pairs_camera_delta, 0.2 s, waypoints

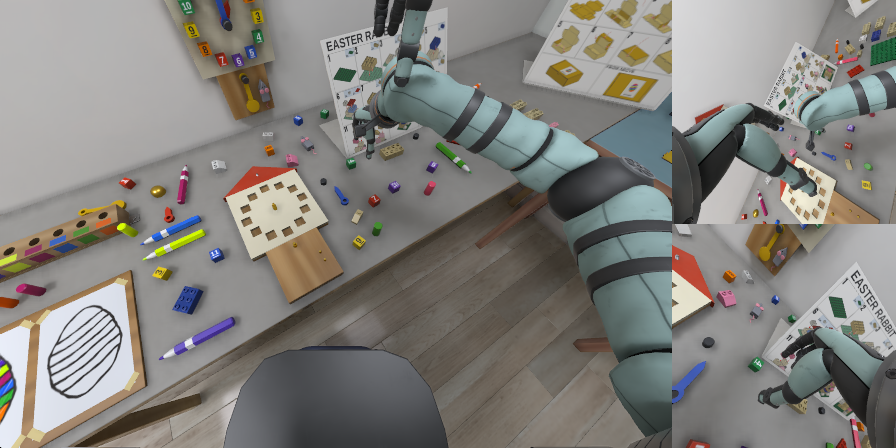R 63 -188 530, 1 50 87, -37 -80 47, 38, tips 13 5 105, 13 73 106, 5 37 62. L 56 -170 213, 0 50 87, 0 87 -50, 81, tips 13 10 103, 18 -89 104, 3 -90 105. Base. Head 0 45. Camera 1238, 0 -50 -87

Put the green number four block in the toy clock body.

R: position x=-11 y=-5 z=+36 rotation rx=+0.4 ry=-0.7 rz=-1.1 grip=-15 thumb thumb_x=+0 thumb_y=+12 thumb_z=+0 index index_x=+0 index_y=-10 index_z=+0 middle middle_x=+0 middle_y=+0 middle_z=+0 | L: position x=+0 y=+0 z=+0 | base forward=+0 left=+0 turn_left=+0.0 | head pan=-0.1 tilt=+0.0
